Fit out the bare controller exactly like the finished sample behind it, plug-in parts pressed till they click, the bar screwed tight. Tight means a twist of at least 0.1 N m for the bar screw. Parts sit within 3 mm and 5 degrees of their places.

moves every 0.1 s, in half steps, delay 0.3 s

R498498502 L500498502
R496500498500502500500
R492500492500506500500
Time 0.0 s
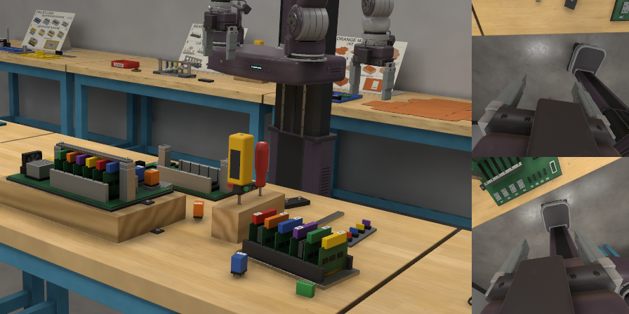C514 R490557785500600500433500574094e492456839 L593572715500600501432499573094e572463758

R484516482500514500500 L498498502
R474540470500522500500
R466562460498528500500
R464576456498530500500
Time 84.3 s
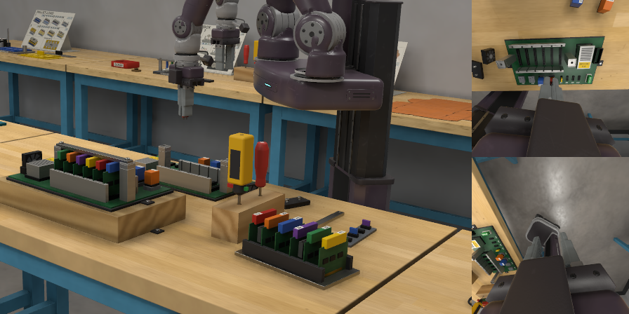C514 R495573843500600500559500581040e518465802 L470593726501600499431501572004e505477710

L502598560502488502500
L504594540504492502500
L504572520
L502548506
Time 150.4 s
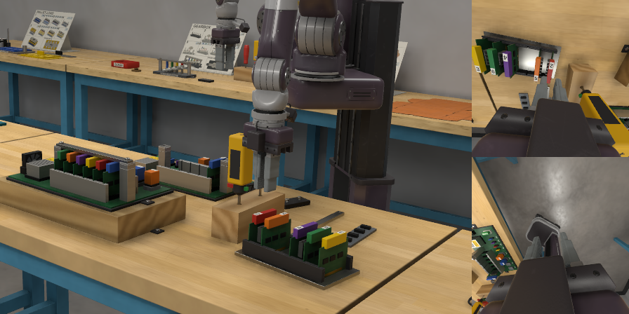C514 R495573842500600500559500581040e518464803 L523605602500600501427499568016e532484629

L500500502500500500507
L500506502
L502514500
L502528502
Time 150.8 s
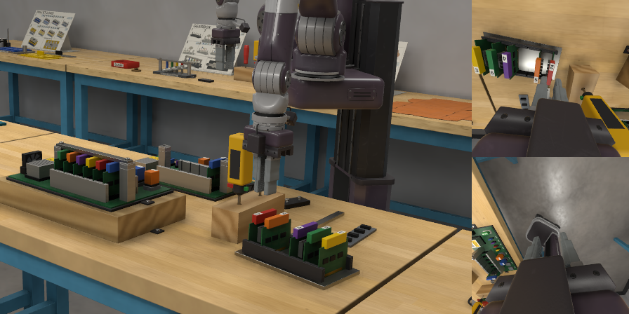C514 R495573842500600500559500581040e518464803 L523605602500600500427500568016e532484628

L502538502
L502544500
L502542500
L500532500
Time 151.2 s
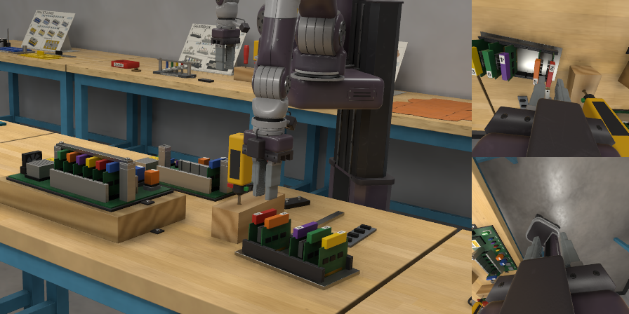C514 R495573842500600500559500581040e518464803 L523609602500600500427500568023e532487627

L500518500
L500508502
hold
hold
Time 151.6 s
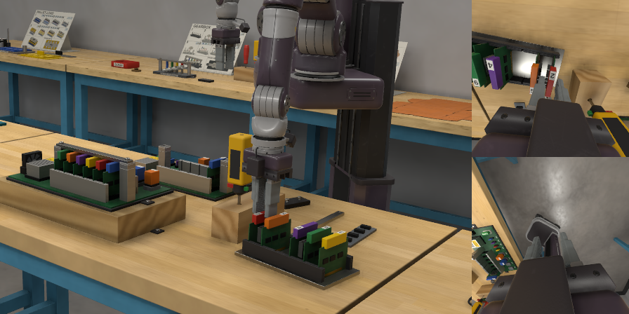C514 R495573842500600500559500581040e518464803 L523618602500600500427500568023e530494623

hold
L502498500500500500477
hold
hold
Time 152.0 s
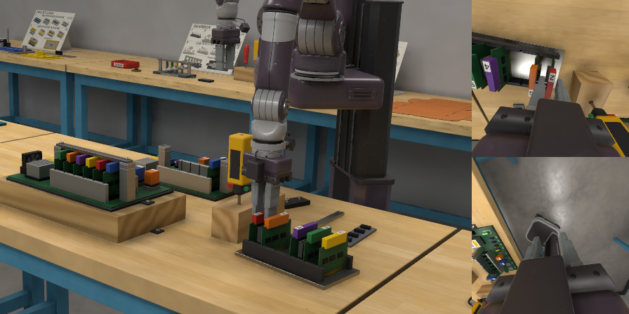C514 R495573842500600500559500581040e518464803 L523619602500600500427500568023e530495623

hold
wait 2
L500484500
L500464500
L500436502
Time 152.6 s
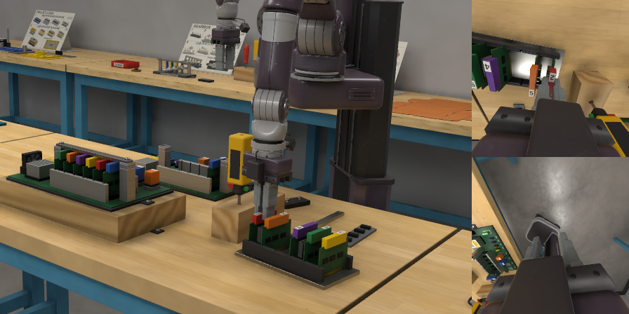C514 R495573842500600500559500581040e518464803 L523619602500600500427500568011e530495623

L502410502
L502392504
L500380502
L500376502
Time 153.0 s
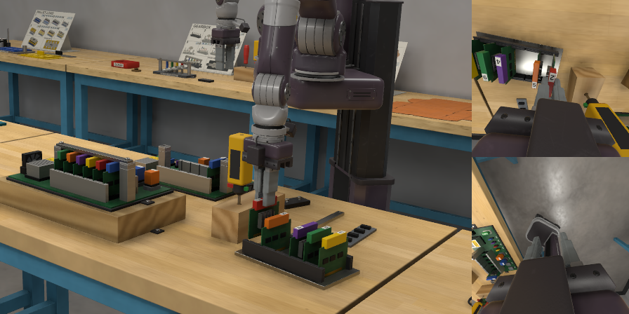C514 R495573842500600500559500581040e518464803 L523609602500600500427500568011e531489626

L500378504502502498500
L498382512502508498500
L494390524502518500500
L488410544502534500500
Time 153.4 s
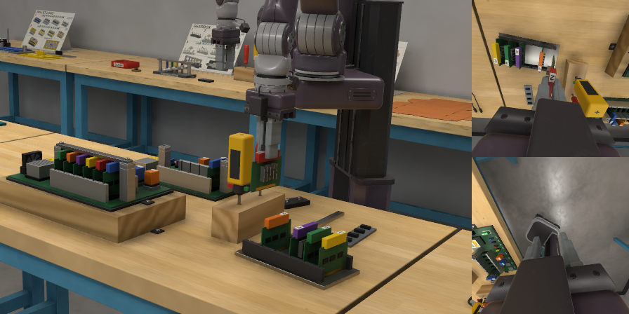C514 R495573842500600500559500581040e518464803 L523583602499600499427500568011e536471639

L482432560502548500500
L478452570502556498500
L476466576502562500500
L476478576502564500500
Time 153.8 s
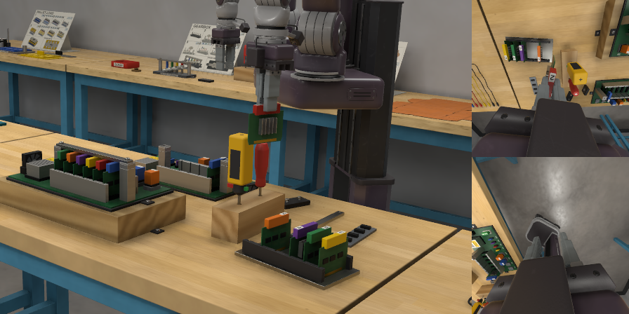C514 R495573842500600500559500581040e518464803 L521562609500600499441501580011e541459655

L476486578502564500500
L476492578502562500500
L476496578502562500500
L476500578502564500500
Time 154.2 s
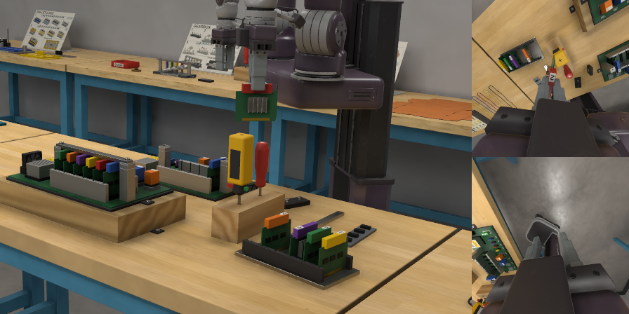C514 R495573843500600500559500581040e518464803 L516556625500600499482501598011e544454669

L476504578502564500500
L476508576502564500500
L478512576504564500500
L478516576504562500500
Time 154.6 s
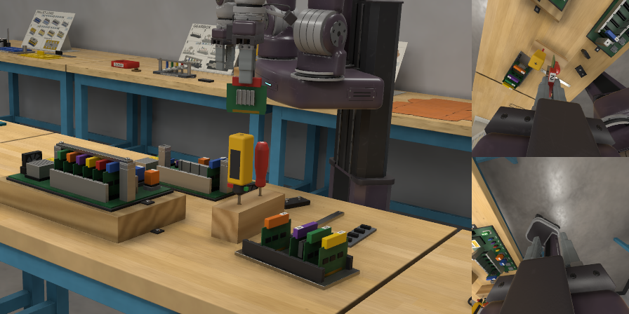C514 R495573843500600500559500581040e518464803 L510555642501600498529501596011e547452678

L476518576504562502500
L476520578504562502500
L476522576502564500500
L478526576502564500500
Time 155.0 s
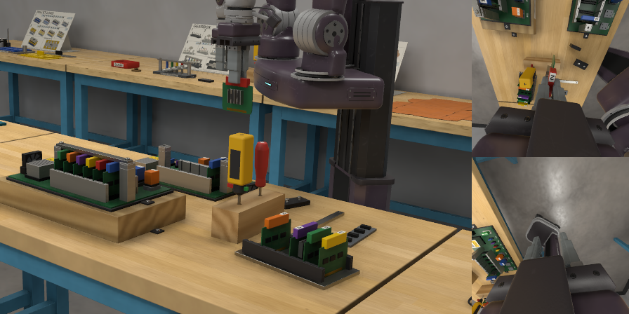C514 R495573843500600500559500581040e518464803 L506557656501600499565501576011e548452682

L478528576504562500500
L478532574504560500500
L478536574504560500500
L476540574504560502500
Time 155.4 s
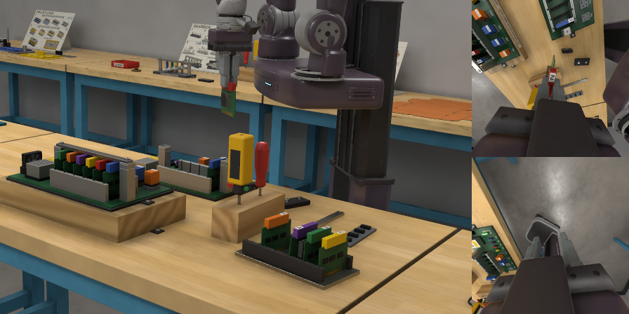C514 R495573843500600500559500581040e518464803 L500563674501600498594500533011e545453683

L478544572504558502500
L480550568502556500500
L480558566502556500500
L482570562502552500500
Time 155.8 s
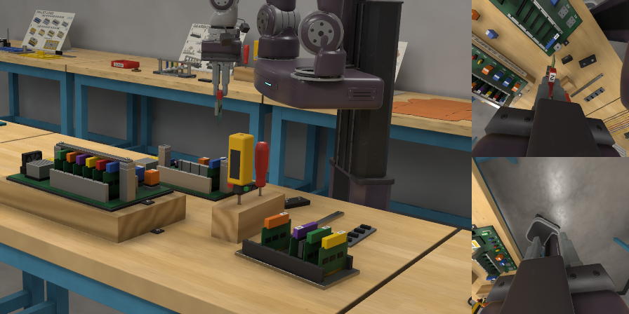C514 R495573843500600500559500581040e518464803 L494571690501600499599499489011e534455687

L484580554504544502500
L490588538504532502500
L496586520502518502500
L500568506
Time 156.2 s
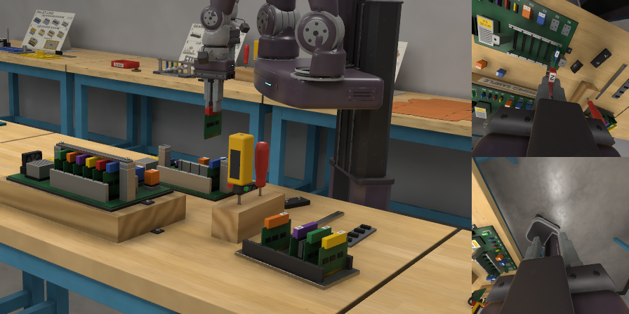C514 R495573843500600500559500581040e518464803 L490585704501600499588498452011e520463695

L502544500
L504522498
hold
hold
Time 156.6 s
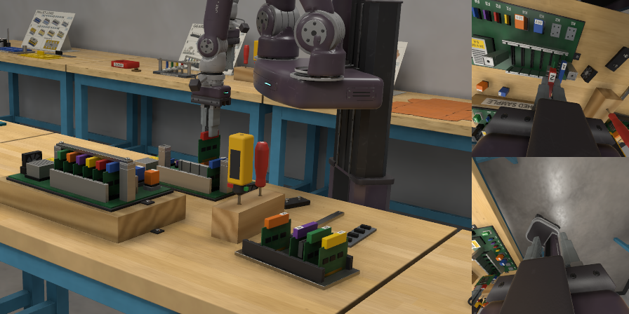C514 R494573843500600500559500581040e518464803 L489602708501600499581499442011e507476703

hold
hold
hold
L502500496
hold
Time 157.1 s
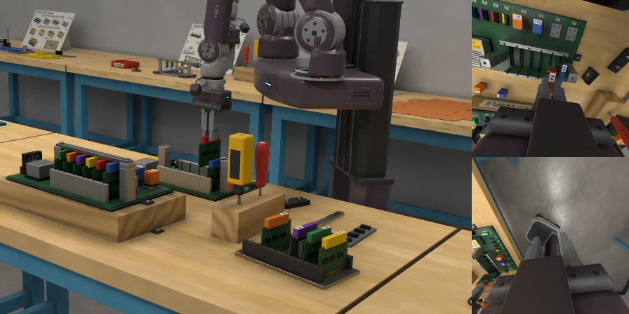C514 R495573843500600499559500581040e518464803 L489603708500600500582500442011e505478703

hold
hold
L500506498
L498514498
L498518498
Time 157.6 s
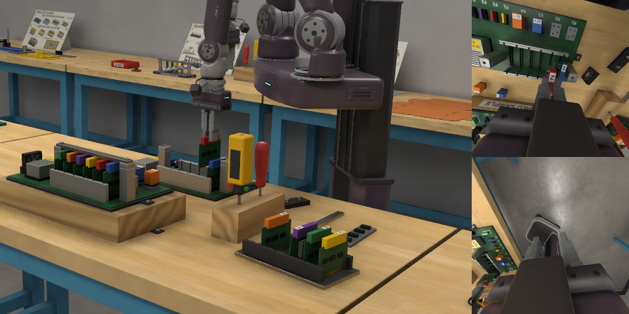C514 R495573843500600499559500581040e518464803 L489604708500600500582500442011e505478703

L500520498
L502524498
L502528498502500500500
L502530498
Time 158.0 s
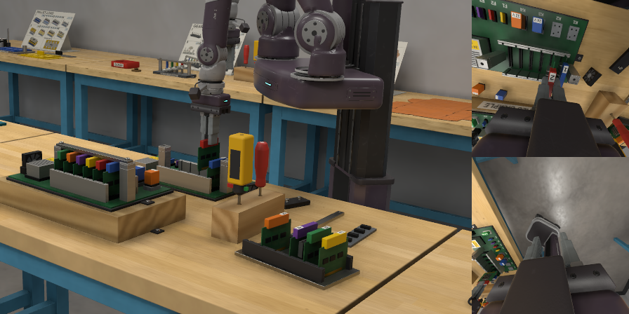C514 R495573843500600499559500581040e518464803 L488606708500600500582500442011e503481704

L500530498
L502522498
L502514498
L502510500
